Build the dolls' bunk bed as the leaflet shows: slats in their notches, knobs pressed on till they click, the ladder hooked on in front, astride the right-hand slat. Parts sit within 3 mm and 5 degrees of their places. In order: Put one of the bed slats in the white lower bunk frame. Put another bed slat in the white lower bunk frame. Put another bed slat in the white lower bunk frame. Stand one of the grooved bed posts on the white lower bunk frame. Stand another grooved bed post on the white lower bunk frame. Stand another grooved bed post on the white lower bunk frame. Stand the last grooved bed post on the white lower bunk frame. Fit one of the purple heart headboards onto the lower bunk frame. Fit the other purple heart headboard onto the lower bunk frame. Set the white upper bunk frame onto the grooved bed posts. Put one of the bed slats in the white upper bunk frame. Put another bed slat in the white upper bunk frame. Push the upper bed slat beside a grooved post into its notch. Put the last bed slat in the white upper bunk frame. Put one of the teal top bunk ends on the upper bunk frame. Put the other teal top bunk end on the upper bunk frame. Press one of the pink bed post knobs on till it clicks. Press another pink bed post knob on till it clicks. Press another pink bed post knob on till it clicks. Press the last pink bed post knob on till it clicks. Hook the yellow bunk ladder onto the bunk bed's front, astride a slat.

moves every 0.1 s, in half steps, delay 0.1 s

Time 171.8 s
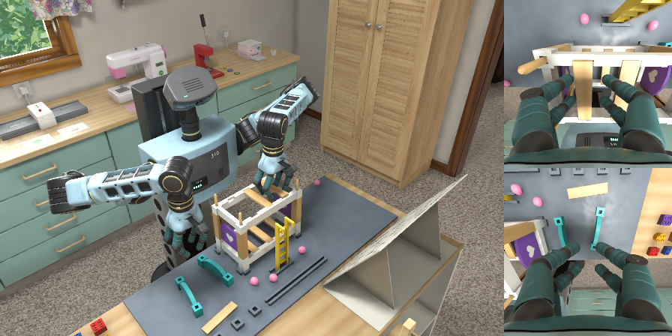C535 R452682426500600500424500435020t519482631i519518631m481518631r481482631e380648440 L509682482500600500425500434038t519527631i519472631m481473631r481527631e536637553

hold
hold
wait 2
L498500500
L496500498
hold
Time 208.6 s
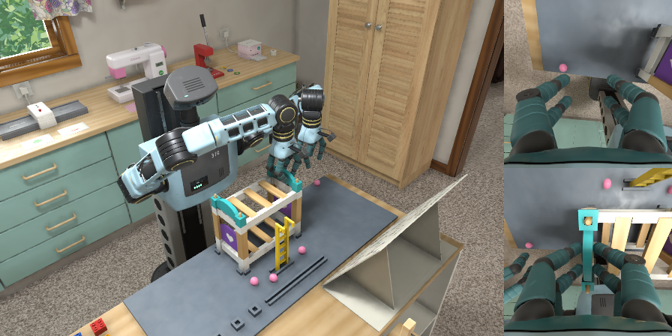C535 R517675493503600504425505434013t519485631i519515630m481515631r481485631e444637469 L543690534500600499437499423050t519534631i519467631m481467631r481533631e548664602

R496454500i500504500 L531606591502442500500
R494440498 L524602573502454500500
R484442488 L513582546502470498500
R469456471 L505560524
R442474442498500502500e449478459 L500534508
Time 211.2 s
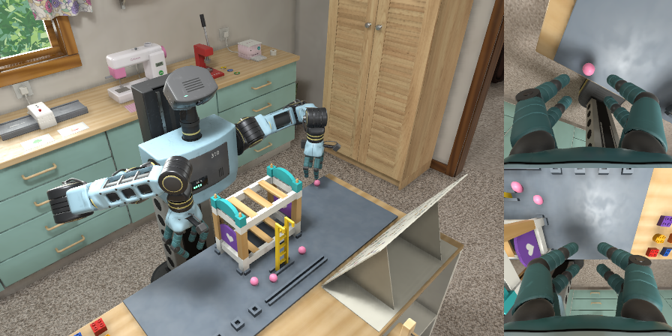C535 R452682427500600500425500434025t519479631i519521631m481521631r481479631e381652437 L549713549500600500467500406051t519534631i519467631m481467631r481533631e540688619

hold
R500500500
hold
hold
R500498502
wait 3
L498514500t500495500i500505500m500505500r500495500
L498530500
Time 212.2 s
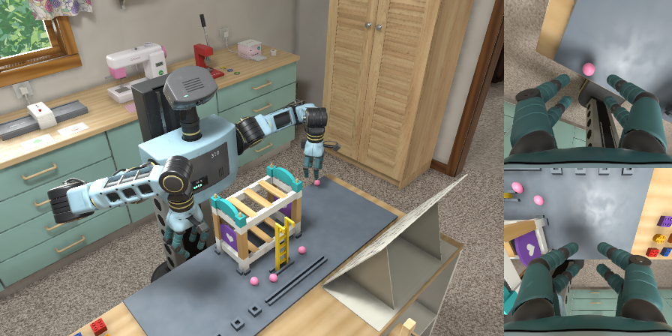C535 R452682427500600500425500434025t519479631i519521631m481521631r481479631e381652437 L549713549500600500467500406050t519534631i519467631m481467631r481533631e540688619

L498546500t500495500i500505500m500505500r500495500
L498552500t500495500i500505500m500505500r500495500
L498548500t500495500i500505500m500505500r500495500
L498540502t500495500i500505500m500505500r500494500
Lt500495500i500505500m500505500r500494500
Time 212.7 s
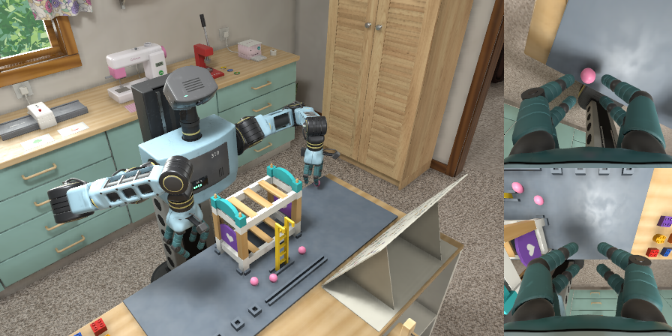C535 R452682427500600500425500434025t519479631i519521631m481521631r481479631e381652437 L549722549500600500467500406034t519525631i519475631m481474631r481526631e538691621

L498512502t500495500i500505500m500505500r500494500
Lt500495500i500505500m500505500r500494500
Lt500495500i500505500m500505500r500494500
Lt500495500i500505500m500505500r500494500
Lt500495500i500505500m500505500r500494500
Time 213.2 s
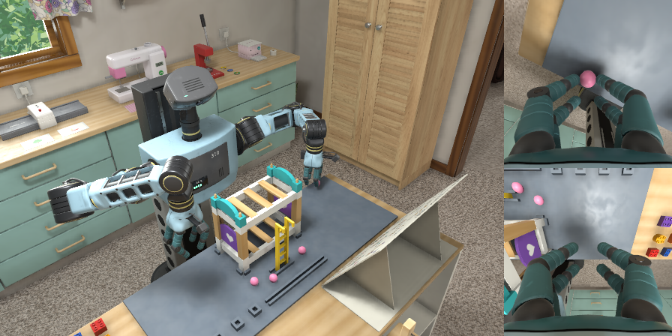C535 R452682427500600500425500434025t519479631i519521631m481521631r481479631e381652437 L549724549500600500467500406020t519518631i519481631m481482631r481517631e537692622

Lt500501500i500500499m500505500r500494500
Lm500505500r500494500
Lm500505500r500494500
Lm500505500r500494500
Li500499501m500505500r500495500
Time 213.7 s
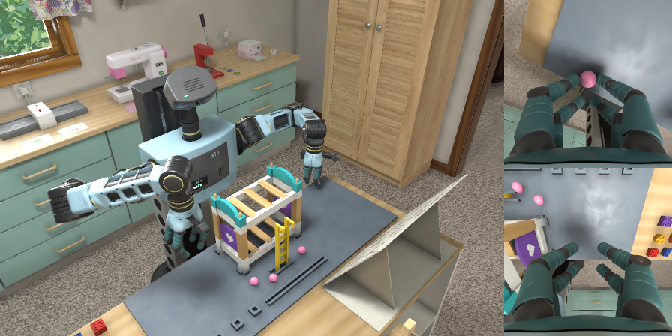C535 R452682427500600500425500434025t519479631i519521631m481521631r481479631e381652437 L549724549500600500467500406021t519518631i519481631m481489631r481508631e537692622

Lm500505500
Lt500499500
Lt500495499i500507498m500506497r500493497
Lt500495500i500506499m500504499r500498499
Lt500499500i500502499m500502499r500497499
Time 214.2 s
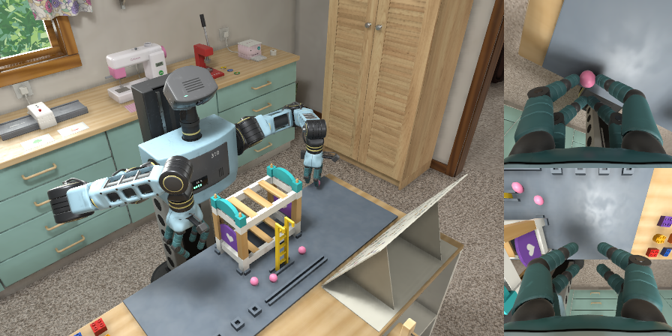C535 R452682427500600500425500434025t519479631i519521631m481521631r481479631e381652437 L549724549500600500467500406019t519517631i519482631m481493631r481505632e537692622

Lt500496498i500507498m500508497r500492496
Lt500492496i500513495m500513493r500486493
Lt500490496i500516494m500516492r500483491
Lr500484492
Lt500492497
L498494500
L498482500
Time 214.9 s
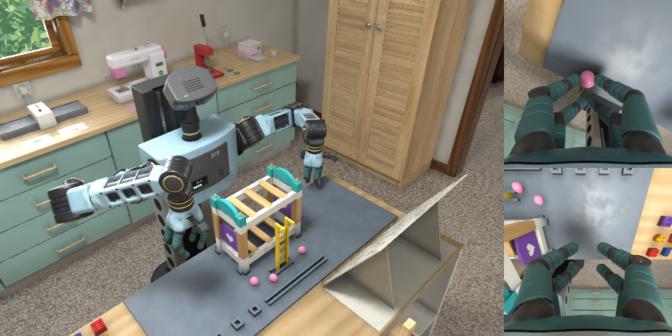C535 R452682427500600500425500434025t519479631i519521631m481521631r481479631e381652437 L549724549500600500467500406017t519515630i519483631m481494631r481504631e537692622

L494458496
L488428490
L471402473
L449384451
R498500500 L426376430
